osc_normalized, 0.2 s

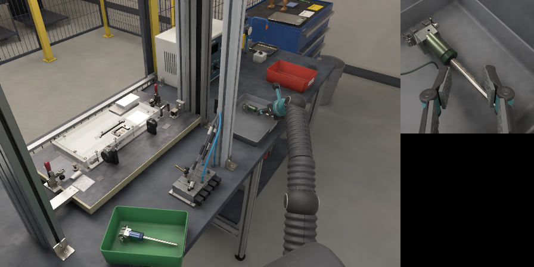R 865 -143 879, 75 17 -64, 17 -98 -7, 40. Camera -245 358 1687, 77 -15 -62, -18 -98 1

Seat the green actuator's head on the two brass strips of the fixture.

[-0.056, 0.066, -0.002, 0.000, 0.000, 0.000, 0.17]
